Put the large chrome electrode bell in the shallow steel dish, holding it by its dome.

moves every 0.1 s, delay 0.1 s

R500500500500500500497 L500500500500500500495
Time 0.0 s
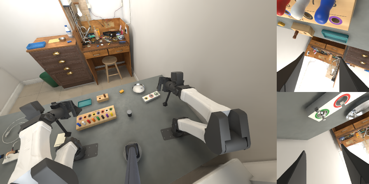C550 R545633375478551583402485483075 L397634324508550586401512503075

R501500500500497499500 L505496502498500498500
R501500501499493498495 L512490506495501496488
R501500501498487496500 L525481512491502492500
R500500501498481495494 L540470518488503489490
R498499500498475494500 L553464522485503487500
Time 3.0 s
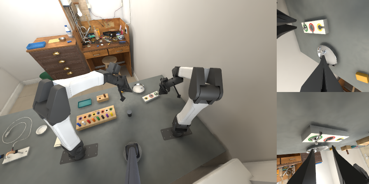C550 R541646373428568515478499402038 L493629361566567534428569506000

L584517524483508482500
L580525520483508483500
L571531514484508485500
L562533509485507487500
L550529505487506489500
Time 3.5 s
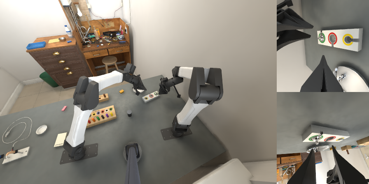C550 R541646373428568516478499402038 L520636371579558519441580500000

L539522503489505490500
L528513502
L519505501495503493500
hold
hold
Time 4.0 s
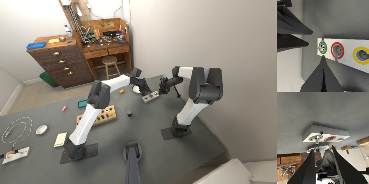C550 R541646373428568516478499402038 L530644373583554511446584494000

R499508498 L508502498499502497500
R496513502500500499500 L508515499500500499500
R492518505502500499500 L509526500500499500500
R490521508504500499500 L515525502503498499500
R489522509505501498500 L520524504504498498500
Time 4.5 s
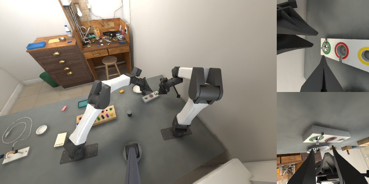C550 R540648373428568516478500402038 L532643374585552512449586495000

R491519510505501498500 L521525503
R494515510505502498500 L520524501500499500500
R496511509
hold
L507507504
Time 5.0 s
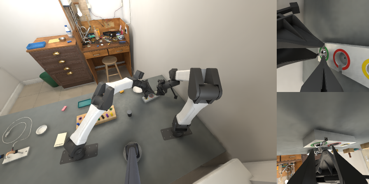C550 R537652376428567520478506403038 L537649374585551512449586497000

hold
R500508499499500499497 L505505504
R499510500499500498500 L506503504502498501500
R498512502500500498500 L508501504504497501500
R498513503 L509501504505497501500
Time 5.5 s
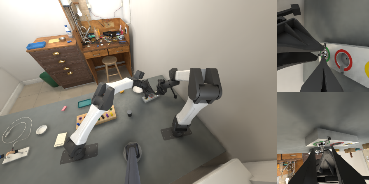C550 R537652377428566522478508403035 L537648374586550513450586497000

R498513502500500497500 L509502503
L509501503504498500500
R499510500499500498497
L505501503
hold
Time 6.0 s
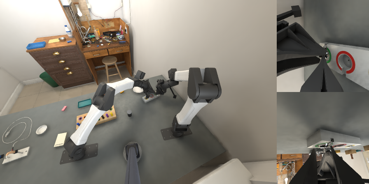C550 R537653378429567523478510403032 L539648374585551515449586499000

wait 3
R500508497497501499500 L504503501503500501500
R500509496 L503504501505501502500
R500509495496502499500 L503505501
R500510495 L503505500505501502500
hold
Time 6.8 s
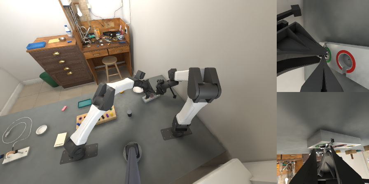C550 R537653378429567522478509403032 L539648375584551516448586500000

hold
hold
hold
R500509497497502498500 L508500501501497500500
R501509497496502498500 L512498501499495498500
R501509496496503498500 L514496501499494498500
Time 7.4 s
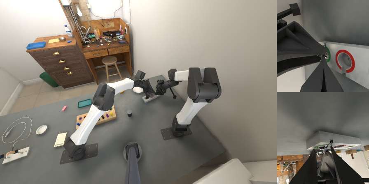C550 R537653378429567522477508403032 L539649375584551517448585501000

L515496501499494498500
L512497501499495498500
hold
hold
hold
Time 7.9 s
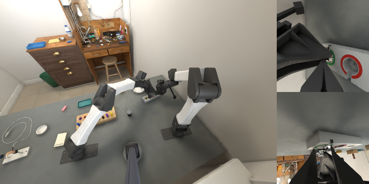C550 R537653378429567523475507403032 L541648375584550520449586498000

hold
hold
hold
L503501503501498500500
L501502504500497500500
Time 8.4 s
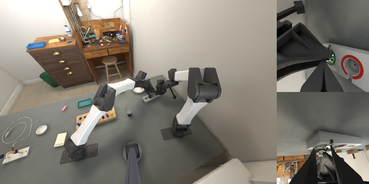C550 R537653378429567523475507403032 L541648375584550520449586497000

L501502505
L501502505500497501500
hold
hold
R500509495496501498494
hold
R500509495496501498494
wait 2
R501509495
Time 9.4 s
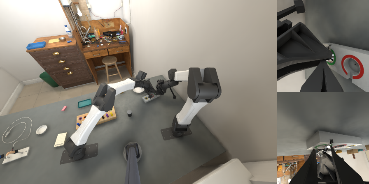C550 R537653378429567523475507403032 L541648376584551521449586496000

R501509495497501498494
hold
R501509496497501498494
hold
R501509496497501498494
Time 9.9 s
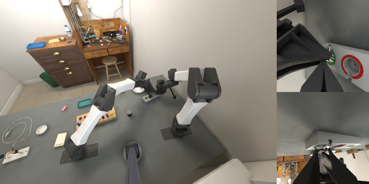C550 R537653378429567523475507403022 L541648376584551521449586496000

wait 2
L492489500502500498500
L481477498503501497500
L468465497503497497500
L455454494502493499500
L448440492502490498500
R502507497 L446430492505489497510
R501497500499501498500 L443429493506485496500
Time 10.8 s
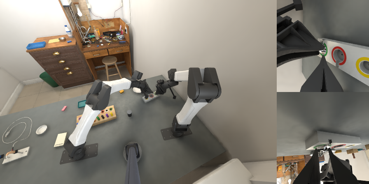C550 R537653378429567523475506403022 L531644374581553524447585492000

R500486503501501498500 L438438494506481496510
R500480504 L432453494505478497500
R500475504 L427467493503476498509
R498470505 L427476495502475498500
R496469504 L429480495502476498506
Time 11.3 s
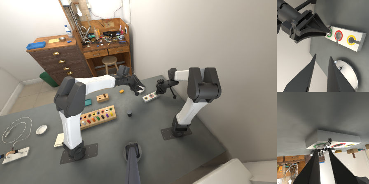C550 R537652378430567522475506403022 L509626368577550539451586486029

R493471503 L437482496502478499500
R491474502 L445484495501481499503
R491477501500501499500 L456487496501484499500
R492480502 L466490497501488499500
R495483501 L477494499
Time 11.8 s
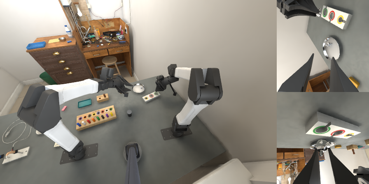C550 R535644380430567523475507403022 L487621364566551555455586475038

hold
hold
hold
R489486508504503497500
R478483514506505495500
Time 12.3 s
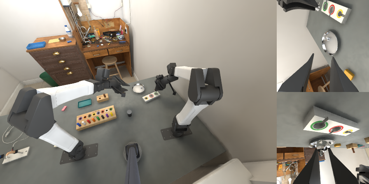C550 R534643379430568523474506404022 L483621364563551558457586472038

R462484519506507491500
R450485524505510487500
R445486526503514484500
R445490526500518481500
R448498529499521479500
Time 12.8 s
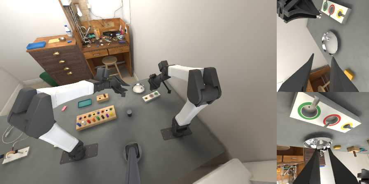C550 R520640380436573524474509404022 L483621364563551558457586472038

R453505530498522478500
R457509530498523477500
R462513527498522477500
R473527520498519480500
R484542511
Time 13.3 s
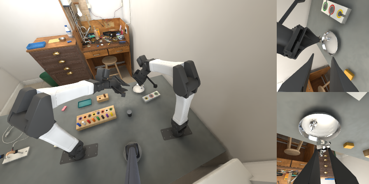C550 R498639391456583533462517409022 L483621364563551558457586472038

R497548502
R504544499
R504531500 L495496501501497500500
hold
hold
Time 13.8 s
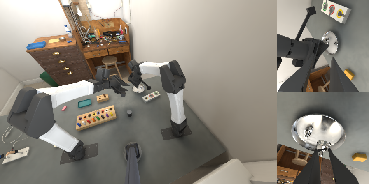C550 R494650393471589535455520413022 L483621364563551558457586472038

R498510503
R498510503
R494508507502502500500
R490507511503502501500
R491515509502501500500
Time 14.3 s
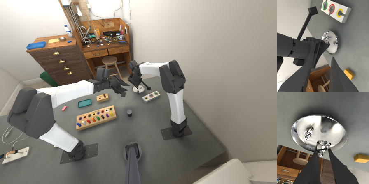C550 R494651394471588536454520413022 L483621364563551559457586472038

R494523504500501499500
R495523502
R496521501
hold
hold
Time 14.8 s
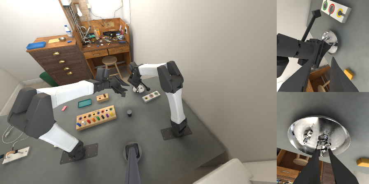C550 R493654395471588537454521414022 L482621364563551559457586472038

hold
R499513498
hold
R500515497
R500516497
R500517497
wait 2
R500517498499501498513
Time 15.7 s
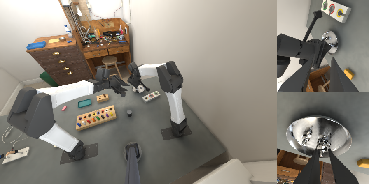C550 R493655396470588537454521414022 L482621364563551559457586472038

R500516498
R500515498
R500509498
R501489500499501501500
R503470501500502504500
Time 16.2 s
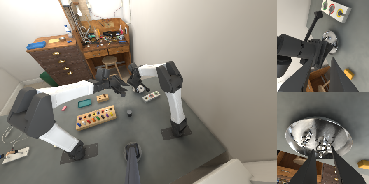C550 R493656396471588537454521414035 L482621364563551559457586472038

R511460495498501507500
R519451488497500510500
R525441486499499517500
R531438486500499523500
R535450478498499522500
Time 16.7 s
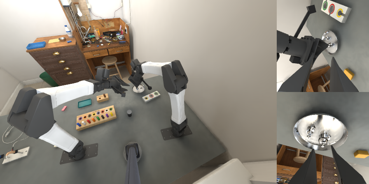C550 R497646395464586537451517414035 L482621364563551559457586472038

R532464473494498520500
R523476474494497517500
R514484477494496514500
R508489481
hold
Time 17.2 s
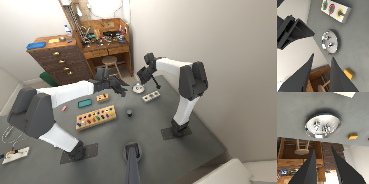C550 R508633389448578536448504415035 L482621364563551559457586472038

hold
hold
hold
hold
hold
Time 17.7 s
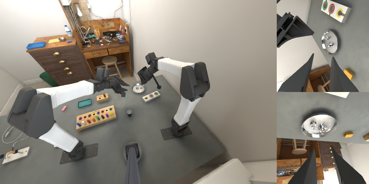C550 R508633388445577533449501414035 L482621364563551559457586472038

hold
hold
hold
hold
hold
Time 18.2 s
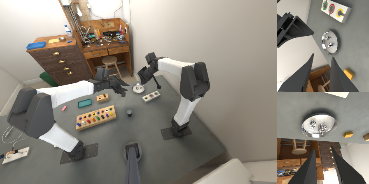C550 R508633388445577533449501414035 L482621364563551559457586472038

hold
hold
hold
hold
hold
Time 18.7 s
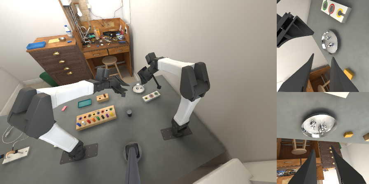C550 R508633388445577533449501414035 L482621364563551559457586472038

done
